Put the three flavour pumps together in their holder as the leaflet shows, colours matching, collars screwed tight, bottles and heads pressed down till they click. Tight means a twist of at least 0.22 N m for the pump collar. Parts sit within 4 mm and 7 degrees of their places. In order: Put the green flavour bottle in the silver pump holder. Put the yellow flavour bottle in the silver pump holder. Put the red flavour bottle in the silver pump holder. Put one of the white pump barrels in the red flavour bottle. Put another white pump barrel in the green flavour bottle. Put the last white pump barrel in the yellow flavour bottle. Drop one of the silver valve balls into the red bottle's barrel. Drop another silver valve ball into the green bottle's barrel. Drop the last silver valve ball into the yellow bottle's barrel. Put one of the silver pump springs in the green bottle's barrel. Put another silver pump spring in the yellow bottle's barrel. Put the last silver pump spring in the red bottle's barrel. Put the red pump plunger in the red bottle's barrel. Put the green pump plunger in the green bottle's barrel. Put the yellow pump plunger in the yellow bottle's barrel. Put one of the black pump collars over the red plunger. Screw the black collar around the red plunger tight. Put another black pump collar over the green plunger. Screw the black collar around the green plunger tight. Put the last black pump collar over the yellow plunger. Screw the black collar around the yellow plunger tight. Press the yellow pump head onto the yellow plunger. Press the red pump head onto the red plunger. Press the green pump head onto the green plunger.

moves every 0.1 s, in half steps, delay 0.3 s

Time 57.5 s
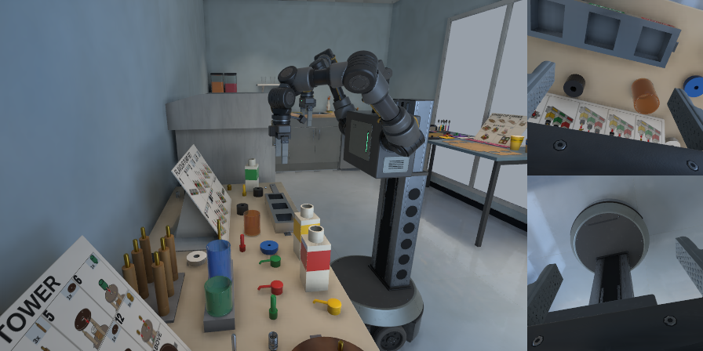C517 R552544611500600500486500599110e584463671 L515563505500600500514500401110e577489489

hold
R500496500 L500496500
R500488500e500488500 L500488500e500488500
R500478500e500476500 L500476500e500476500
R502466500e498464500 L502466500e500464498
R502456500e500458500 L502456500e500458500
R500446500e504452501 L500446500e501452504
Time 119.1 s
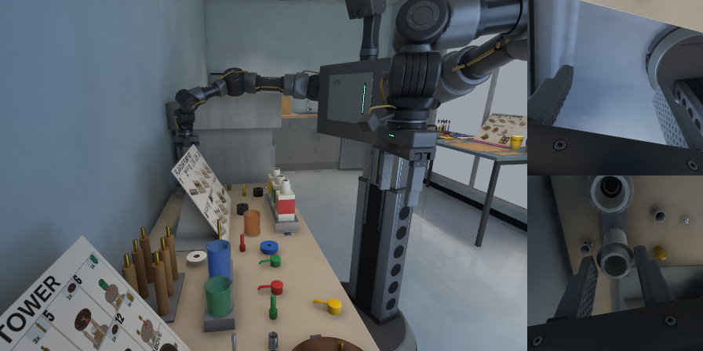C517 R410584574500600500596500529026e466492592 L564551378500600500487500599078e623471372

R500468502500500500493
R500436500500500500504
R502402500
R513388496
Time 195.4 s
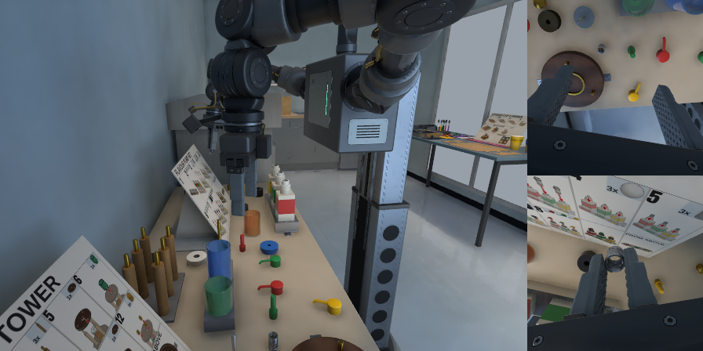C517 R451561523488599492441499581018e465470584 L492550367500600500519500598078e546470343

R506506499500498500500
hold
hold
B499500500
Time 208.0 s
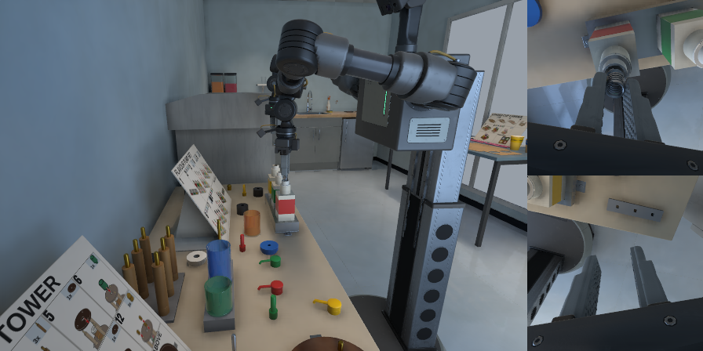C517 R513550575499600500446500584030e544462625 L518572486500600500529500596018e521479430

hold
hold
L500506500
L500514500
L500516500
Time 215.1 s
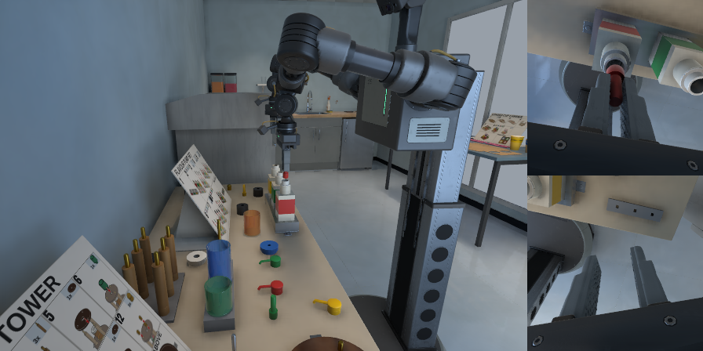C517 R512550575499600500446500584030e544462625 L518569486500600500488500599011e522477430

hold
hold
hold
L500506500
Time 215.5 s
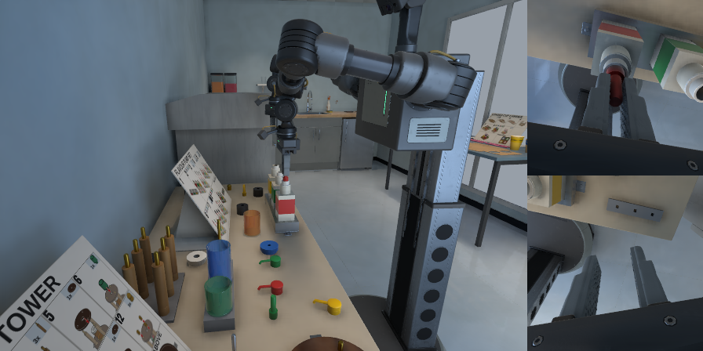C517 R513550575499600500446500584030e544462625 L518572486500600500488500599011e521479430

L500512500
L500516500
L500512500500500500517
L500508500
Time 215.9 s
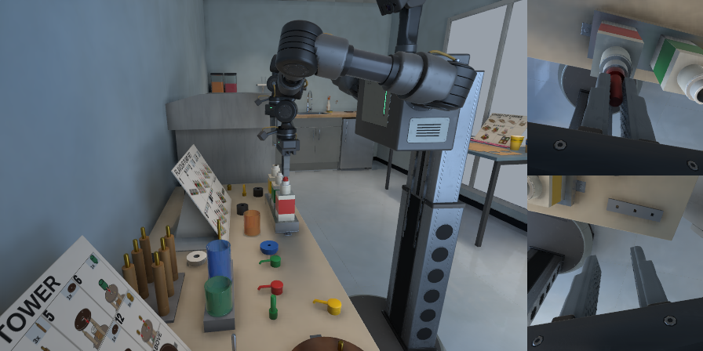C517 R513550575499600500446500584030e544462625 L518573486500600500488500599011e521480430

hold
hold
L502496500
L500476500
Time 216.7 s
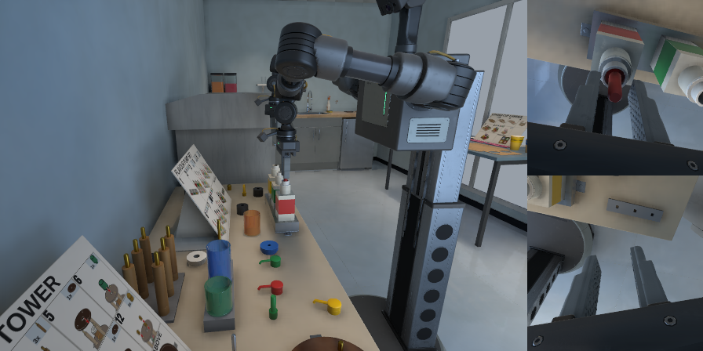C517 R512550575500600500446500584030e544462625 L518571486500600500488500599028e522478429

L489502406e516494415
L484530383500500500500
L483544373
L483550373
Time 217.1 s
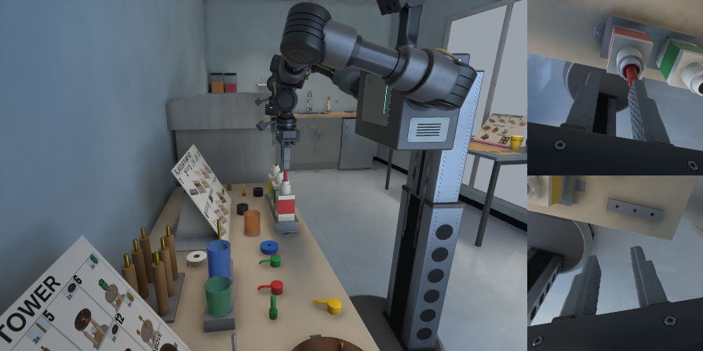C517 R513550575499600499446500584030e544462625 L517565475500600500488500599028e524473418

L485548373
L485548373
L485548373e545530409
L483550373e548528416
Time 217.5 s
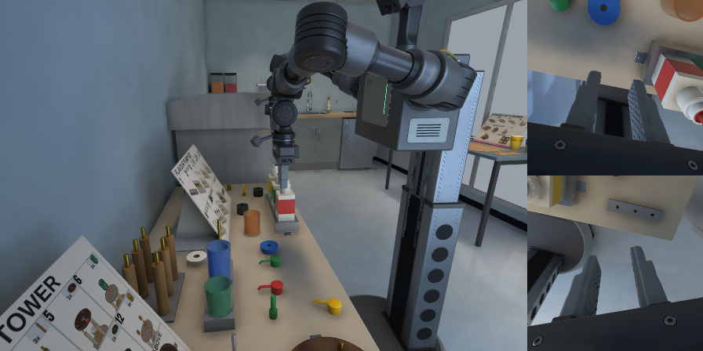C517 R512550575499600500446500584030e544462625 L513574449500600500488500599028e530480396

L483548375e549528424
L483548375e550530430
L485548375e549530438
L485548375e546530448
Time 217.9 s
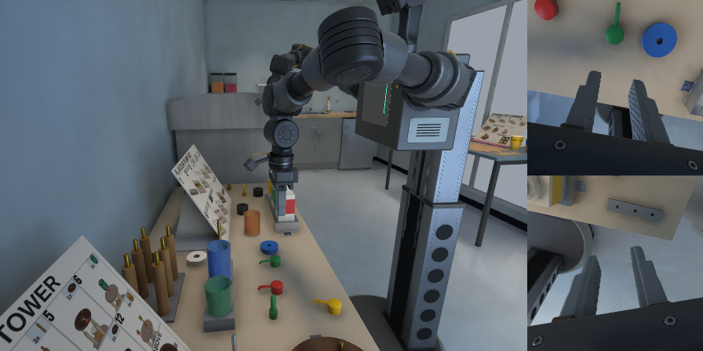C517 R513550575499600500446500584030e544462625 L510584422500600500488500599028e540486378

L485546375
L484546381e538540461
L486540393e530538470
L491532422
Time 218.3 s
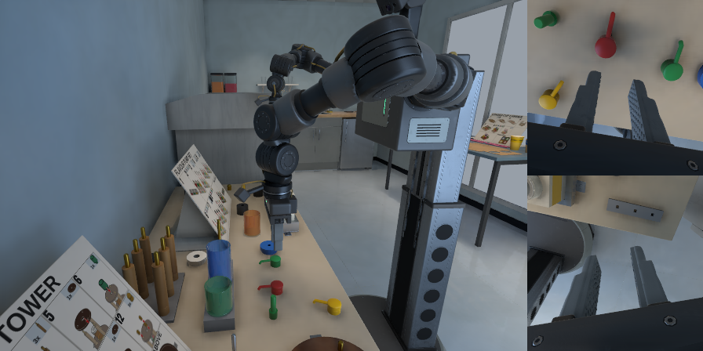C517 R513550575499600500446500584030e544463625 L507595396500600500488500599028e549493366

L492518453
L497508479
L499500494
hold
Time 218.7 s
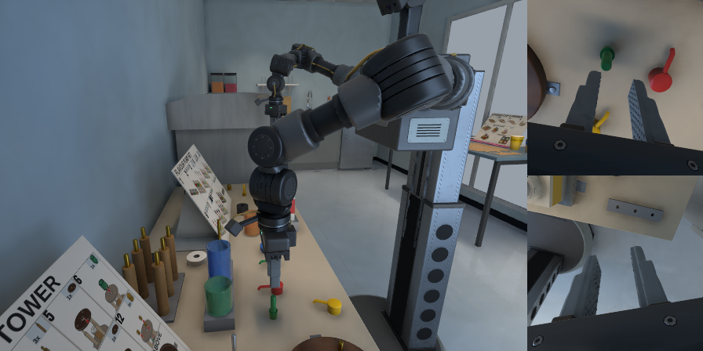C517 R513550574499600500446500584030e544462625 L505601379500600500488500599028e554498362

hold
L500516502
L502534502
L502552502
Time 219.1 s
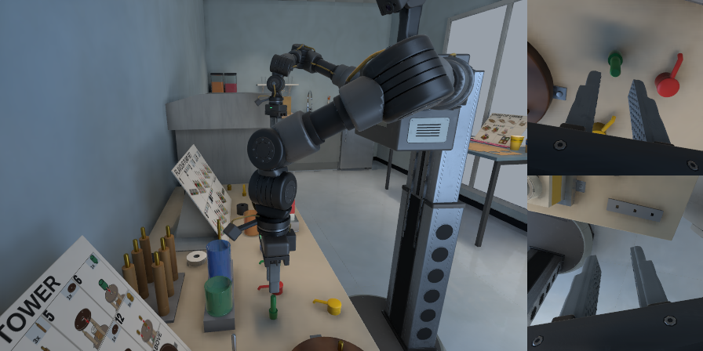C517 R513550575499600500446500584030e544462625 L505601378500600500488500599028e554499362

L502560500
L500552500
L500534500
L500516500
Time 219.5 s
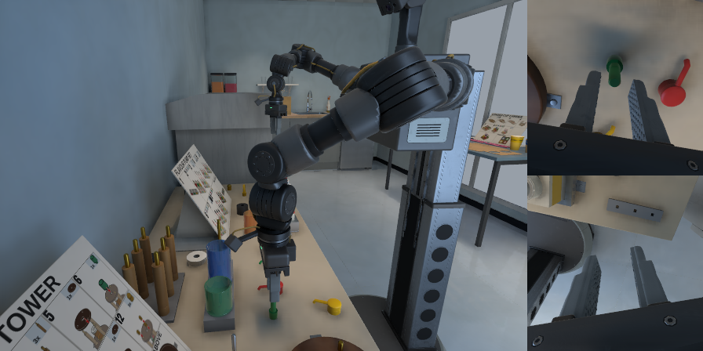C517 R513550575499600500446500584030e544462625 L505611378500600500487500599028e552504364

hold
hold
hold
L500500500500500500480
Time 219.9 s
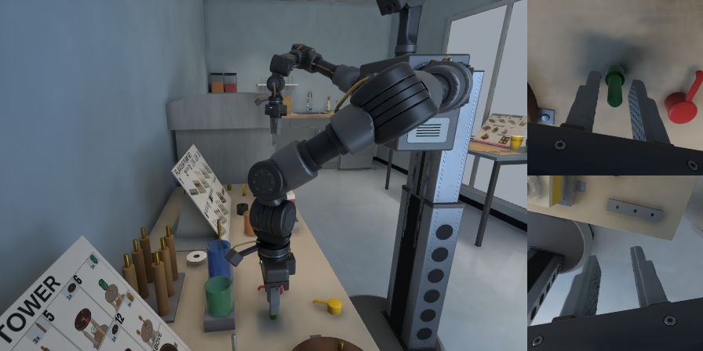C517 R513550575499600500446500584030e544462625 L505616378500600500488500599028e551507365

hold
hold
hold
hold
hold
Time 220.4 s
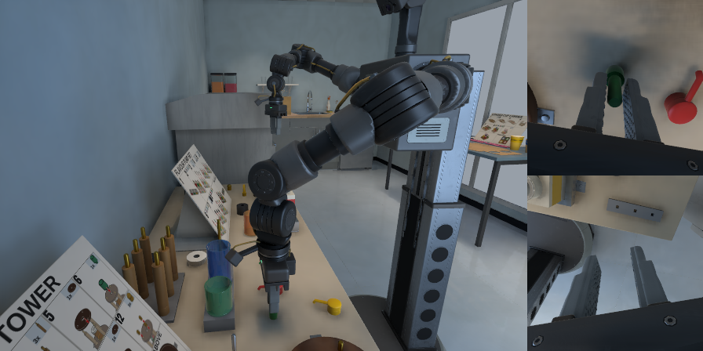C517 R513550575499600500446500584030e544462625 L505616378500600500488500599012e551507365

L500490500
L500472502
L498460518
L496458544
L494456576
L490450602e465468532
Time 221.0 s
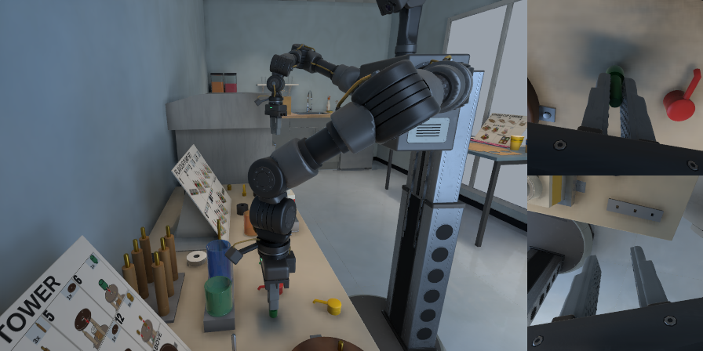C517 R512550575499600500446500584030e544462625 L505612379500600500487500599011e552505364

L490446616
L494446620
L498448621
L500446621
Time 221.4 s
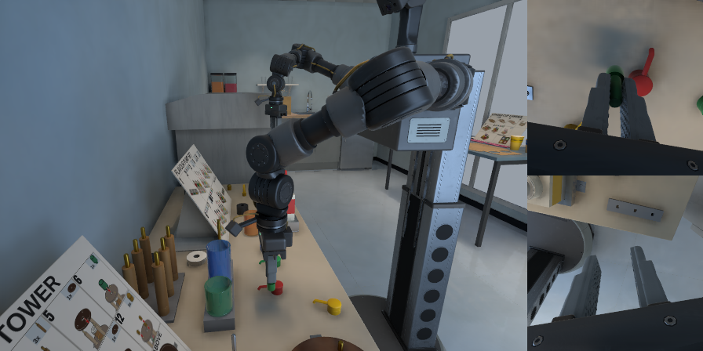C517 R513550575499600500446500584030e544462625 L503602395499600500488500599011e546499369

L502446619500498500500
L504448620e454468570
L504448620e455464579
L506446620500500498500e459464581
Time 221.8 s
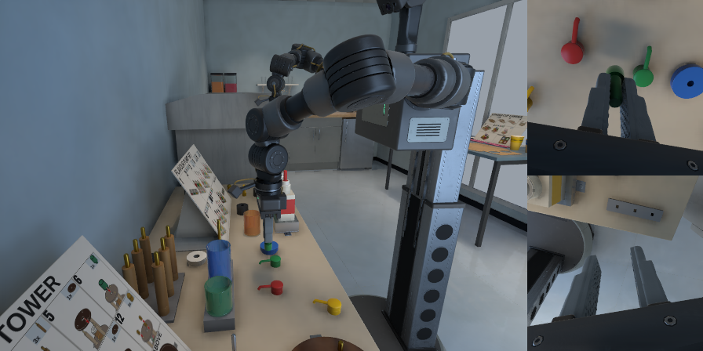C517 R513550575499600500446500584030e544462625 L502591420499600500487500599011e537494381

L510446620e463452590
L514448619e469446597
L516446619e475450597
L516448619e481458596
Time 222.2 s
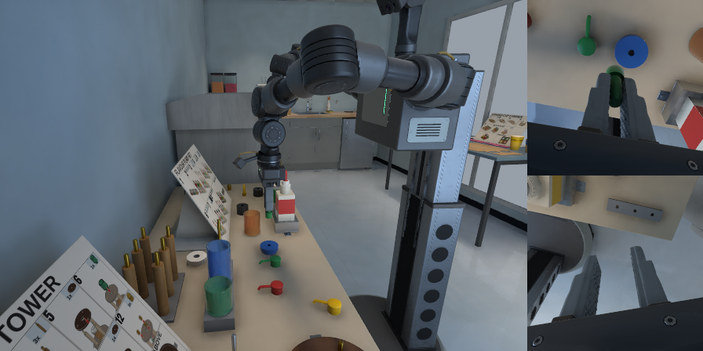C517 R512550575499600500446500584030e544462625 L503580445500600500486500599011e528486398

L518450622e487450607
L522458620e493454608
L526468623e497472611
L529482627e499492613
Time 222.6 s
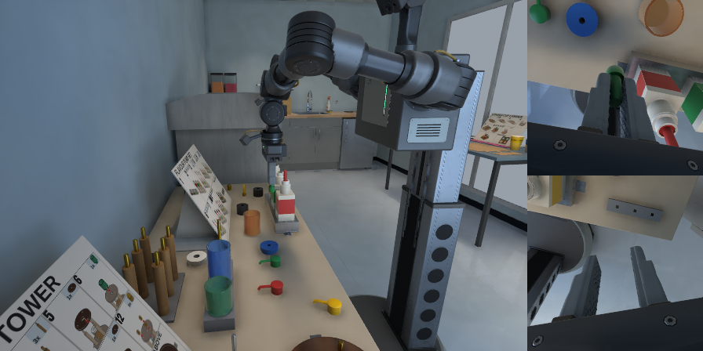C517 R513550575499600500446500584030e544462625 L506570469500600500486500599011e524475419

L530494623e501504609
L529500613502498500500e506506602
L526504588
L520504561
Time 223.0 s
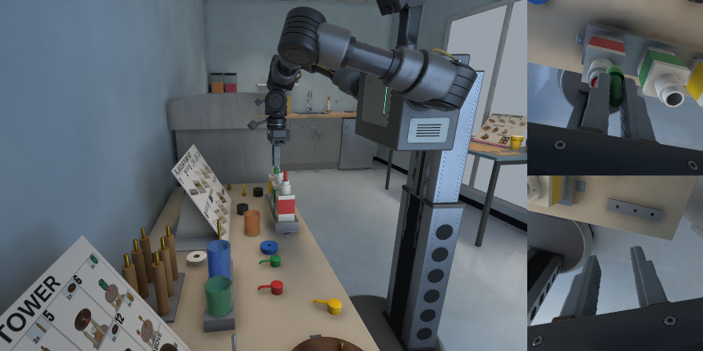C517 R513550575499600500446500584030e544462625 L512564495500600499487501599011e523472442

L510502534
hold
L500500500
hold
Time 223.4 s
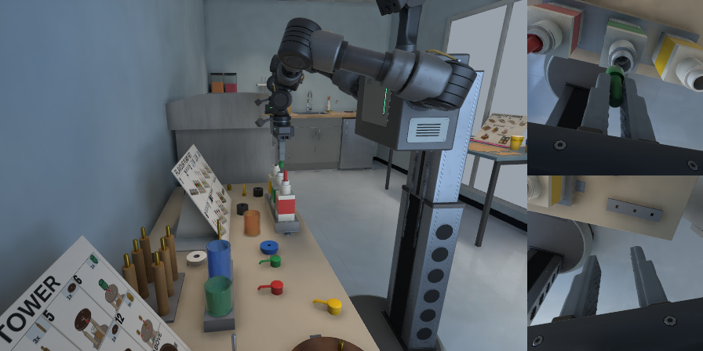C517 R513550575499600500446500584030e544462625 L516565512500600500486500599011e525473455

hold
L494512497
L489524494
L491526495
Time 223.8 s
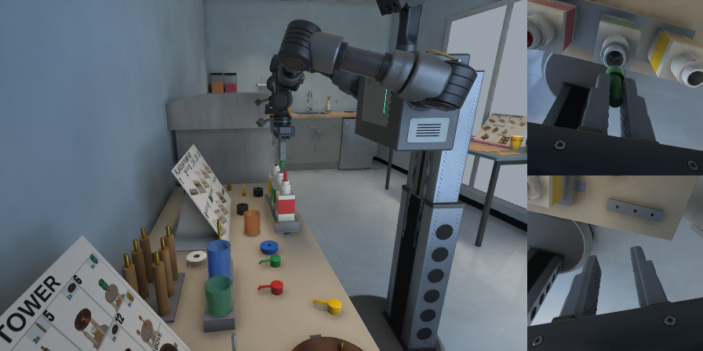C517 R512550575499600500446500584030e544462625 L516565512500600500486500599011e525474455

L496520497
L500518500
L502518500
L502512500
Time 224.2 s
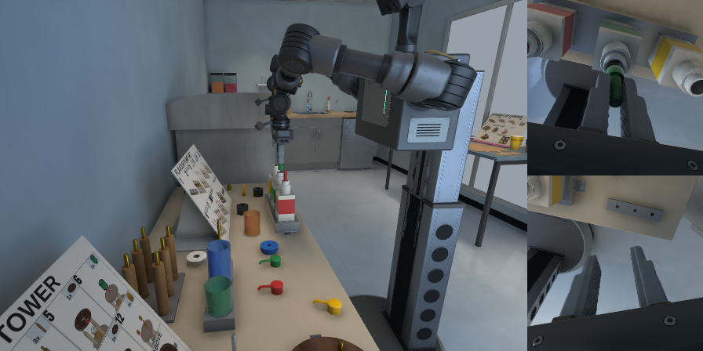C517 R512550575499600500446500584030e544462625 L515569512500600500486500599011e524477455

L500506500
hold
hold
L502506500
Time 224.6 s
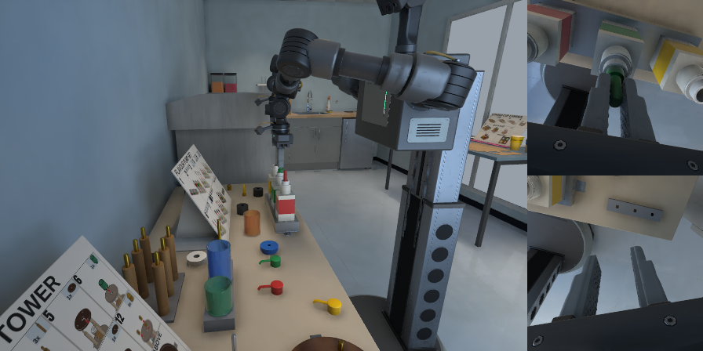C517 R513550575499600500446500584030e544462625 L515572512500600500486500599011e523479456

L502512500
L500516500
L498512498500500500517
L498508498
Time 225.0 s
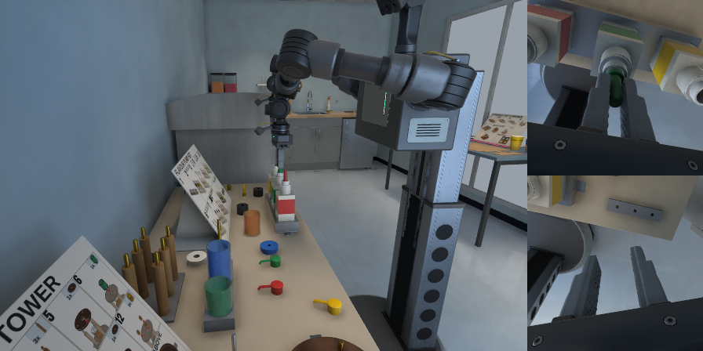C517 R513550575499600500446500584030e544462625 L515573512500600500486500599011e523480456

L500502500
hold
hold
hold
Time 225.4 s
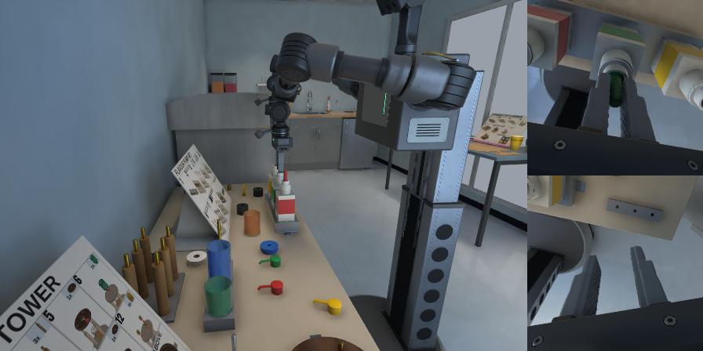C517 R512550575499600500446500584030e544462625 L515575512500600500486500599020e523481456

L500496498
L500476498
R498502498 L501454496
R494512487 L502442486
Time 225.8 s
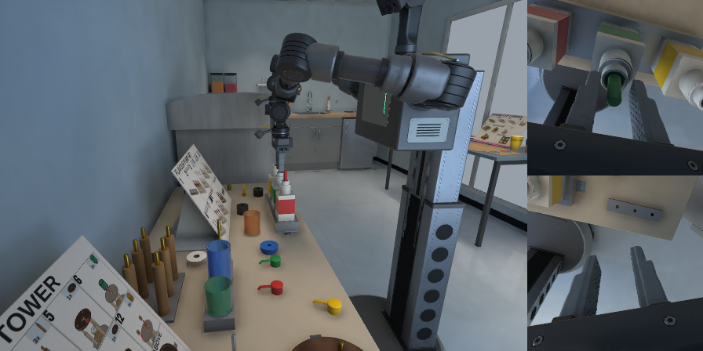C517 R513550575499600500446500584030e544462625 L515575512500600500486500599028e523481456

R486528470 L504442468
R471552448 L505458432
R455572431 L508476396
R443588430 L509488372e500480381
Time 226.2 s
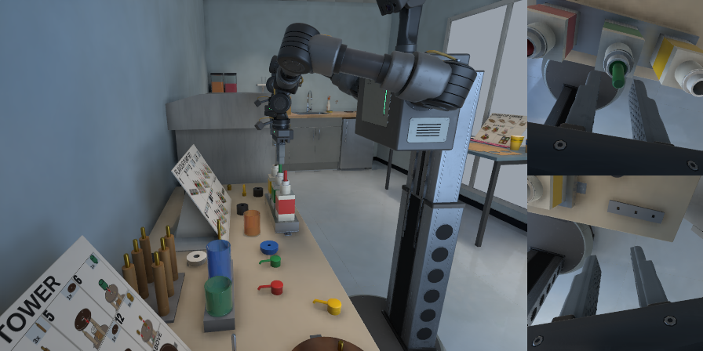C517 R511553572499600499446500584030e541464622 L515564509500600500486500599028e524474452

R437594441 L511488364e509478372
R432598464 L515486363498500500500e519478373
R429598486 L517486365
R424598510 L515484365
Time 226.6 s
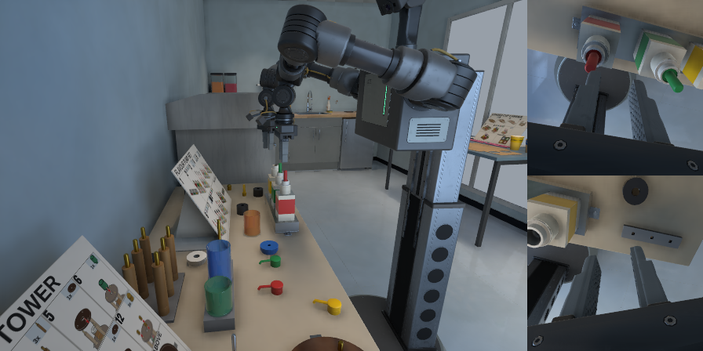C517 R500570559500600500446500584030e527474608 L517560485500600501486499599028e524469429

R424594526e476564468 L513486364
R428582539 L513488362e559486377
R436568542 L513486362e572474385
R454548538e495554495 L517486365e580482388
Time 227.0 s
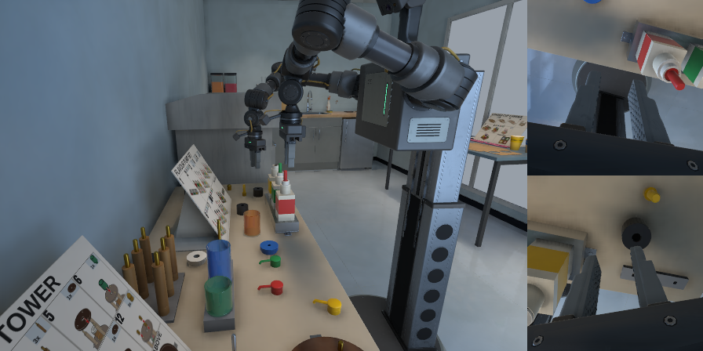C517 R486590559501600500446501584030e520488599 L520557458499600500486500599028e532467402

R472528526e498540500 L516484369e581498394
R488514514 L515486365e587510397
R494504503 L513486364e590516405
L513486364e593520414
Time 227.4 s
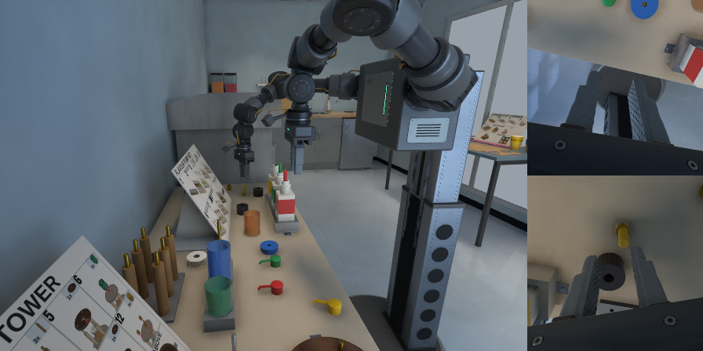C517 R476601566500600500446501584030e518498597 L523555430500600500486500599028e548464378

L512486366e593512428
L511486372e586504445
L512488387e572508457
L507490416e550510471
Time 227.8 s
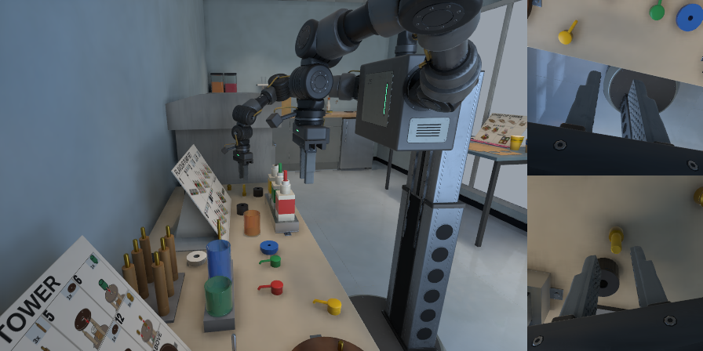C517 R475601566500600500446500584030e518499597 L526552402500600501486499599028e567467360

L503494446
L500496474
R500500502
hold
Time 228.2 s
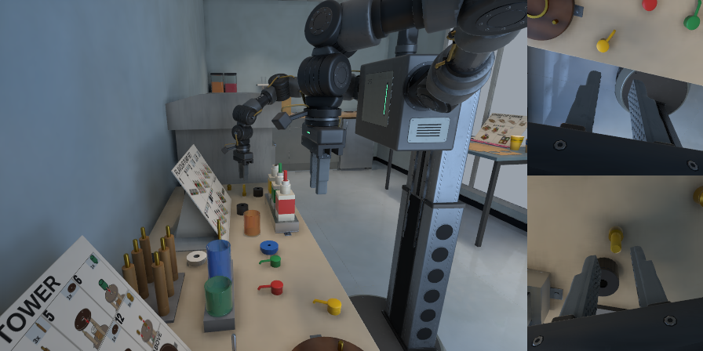C517 R475601567499600500446500584030e518499597 L528550384500600500486500599028e579469353

hold
R502516500
R502534500500500498500
R504554503
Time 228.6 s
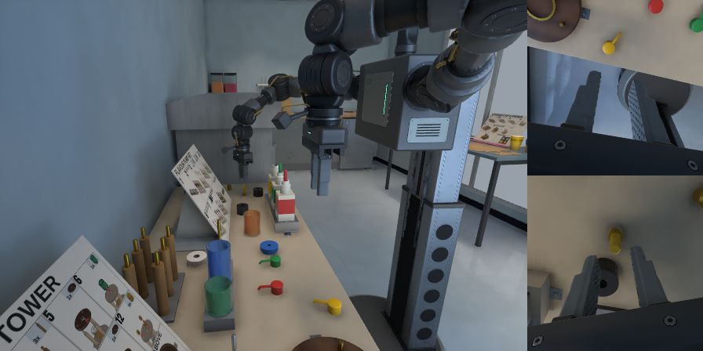C517 R475601567499600500446500584030e518499597 L528550383500600500486500599028e579469353

R502560502
R502552502
R500532500
R500516500
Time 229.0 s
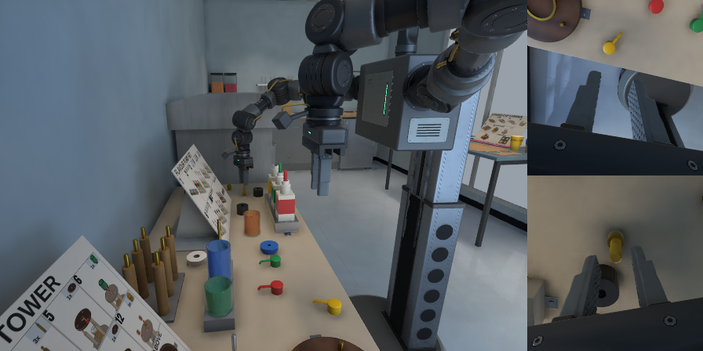C517 R475611567501600500446501584030e518506595 L528550383500600500486500599028e579469353

hold
hold
hold
R500500500500500500478
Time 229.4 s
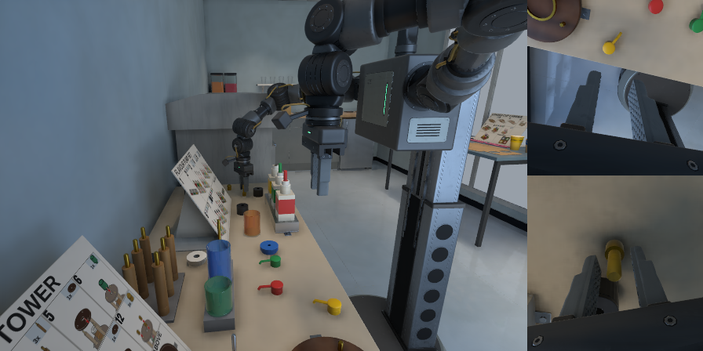C517 R475615567500600500446500584030e518509594 L528550383500600500486500599028e579469353

hold
hold
hold
hold
hold
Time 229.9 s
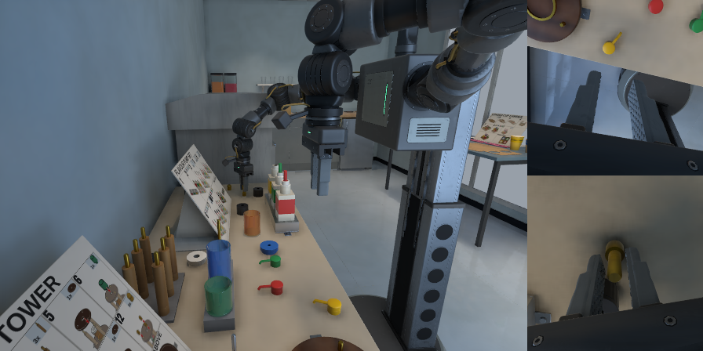C517 R475615567500600500446500584012e518509594 L528550383500600500486500599028e579469353

R502488500
R502470498
R506448485
R515432462e496450499
R528418441e497438494
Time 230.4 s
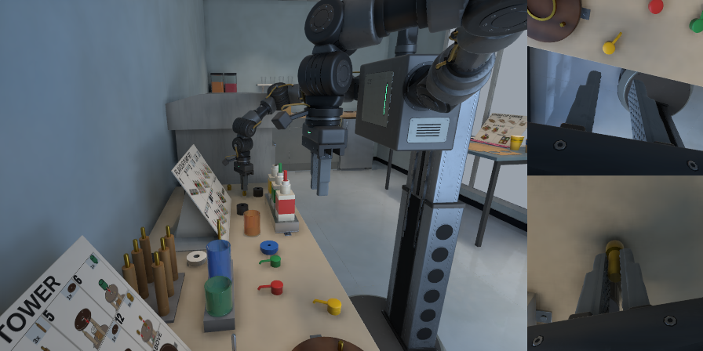C517 R476613567500600500446500584011e518507595 L528550383500600500486500599028e579469353

R538406427e497432490
R548400428e501432492
R553396435e503434490
R562396442e507432493
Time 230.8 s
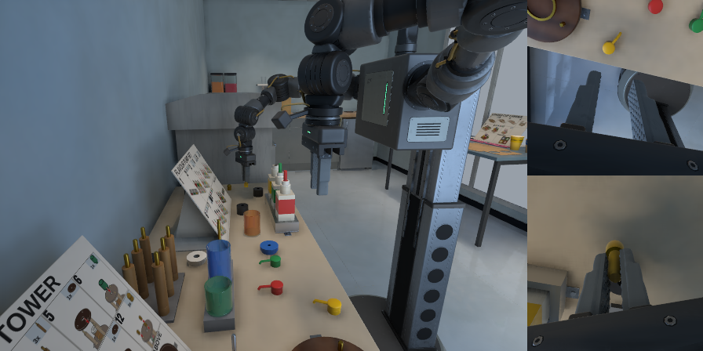C517 R481597556500600500446500584011e517496594 L528550383500600500486500599028e579469353

R572400449e511432495
R581412455e512438498
R588432462
R581454471
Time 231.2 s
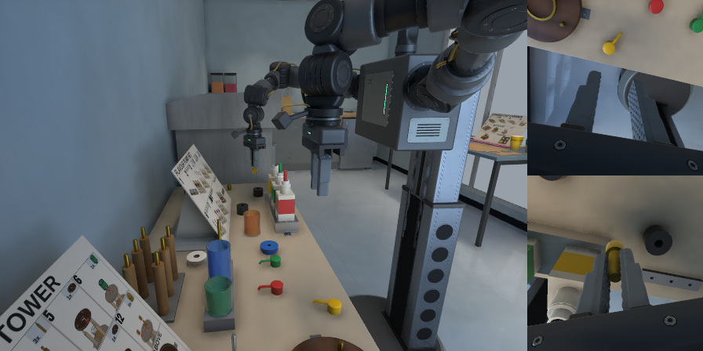C517 R493576544499600500446500584011e519481593 L528550383500600500486500599028e579469353

R559474482 L500500500
R535488493500500498500
hold
hold
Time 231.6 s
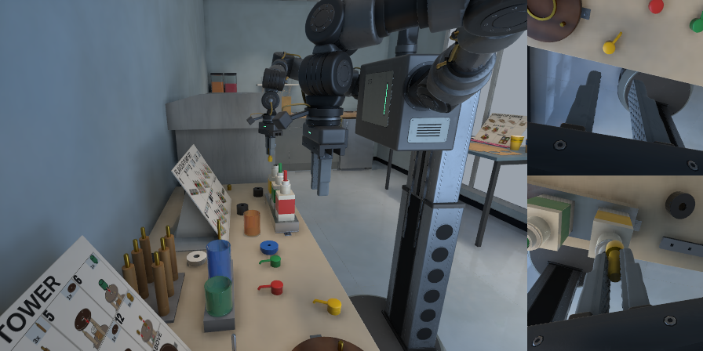C517 R508565538500600500446500584011e521474593 L528550383500600500486500599028e579469353

hold
hold
R506512501
R511524506
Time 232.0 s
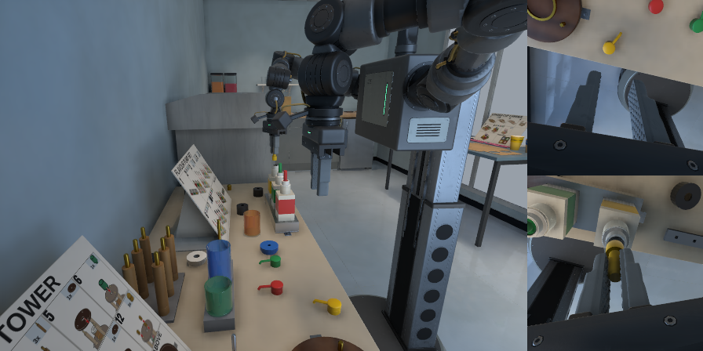C517 R510565537500600500446500584011e521474593 L528550383500600500486500599028e579469353

R509528505
R504522503
R500518500
R500518500
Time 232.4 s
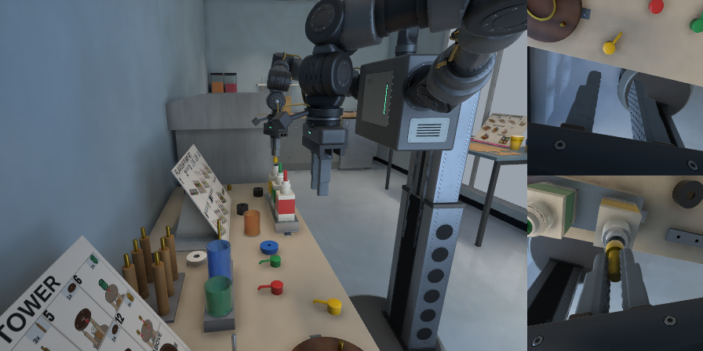C517 R512568538500600500446500584011e520476594 L528550383500600500486500599028e579469353

R500514500
hold
hold
hold
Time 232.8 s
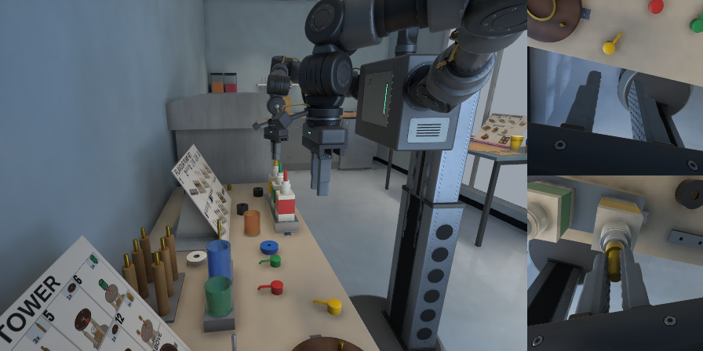C517 R512572538500600500446500584011e519479593 L528550383500600500486500599028e579469353

R502506500
R502512500
R500516500
R500512500500500500517
R500508500
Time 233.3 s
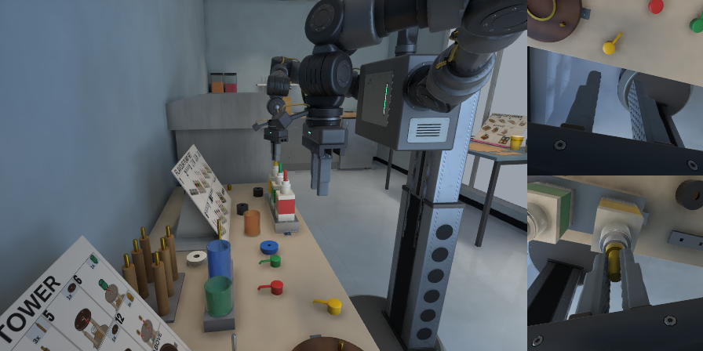C517 R512573538500600500446500584011e519480593 L528550383500600500486500599028e579469353

hold
hold
R500496500
R500478500e506476503
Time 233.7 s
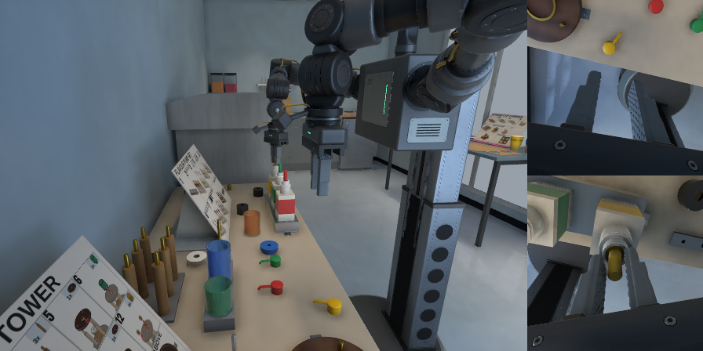C517 R512575538500600500446500584028e519482593 L528550383500600500486500599028e579469353

R498460500500500500540
R492460497500500500540
R483476490500500500540
R461516476500500500535
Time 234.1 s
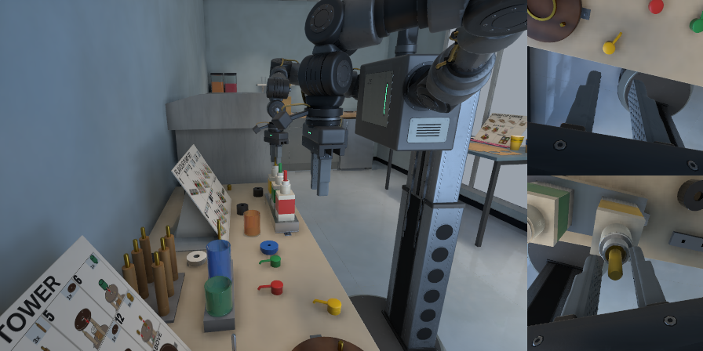C517 R511572538500600500446500584028e520478593 L528550383500600500486500599028e579470353

R438552463
R423578455
R416588450
R414594448e478568412
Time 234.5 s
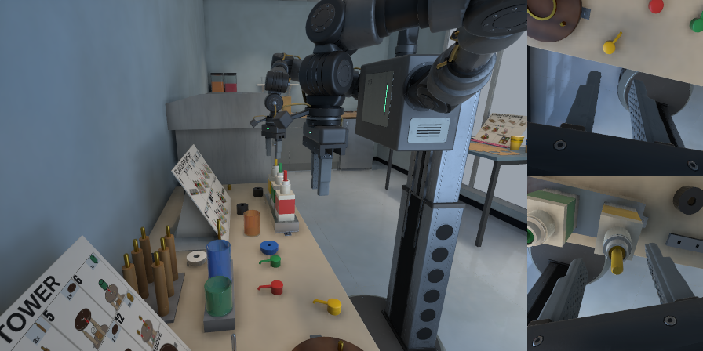C517 R506571535500600500446500584070e518480588 L528550383500600499486500599028e579470353

R420596451e484568413
R427594456e492572412
R438590463e501574421
R455568474e502556438
